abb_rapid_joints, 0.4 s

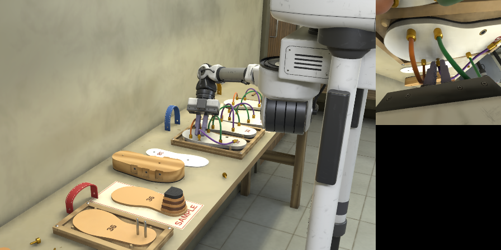R joints 79 87 -101 57 -57 100 58, 632 -380 55, -13 58 -81, -98 -19 2, 11. Torso joints 669. Base. Camera 20 924 659, 42 -83 -37, -89 -45 0
MoveAbsJ [78.6,86.7,-100.8,56.9,-57.2,100.0,57.6], vmax, fine, tool0;
g_MoveTo 10.6;
Set_torso [668.6];
Set_base [0.0,0.0,0.0];

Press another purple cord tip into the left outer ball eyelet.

MoveAbsJ [78.4,86.1,-101.1,56.4,-57.6,99.6,57.2], vmax, fine, tool0;
g_MoveTo 0.0;
Set_base [0.0,0.1,0.0];
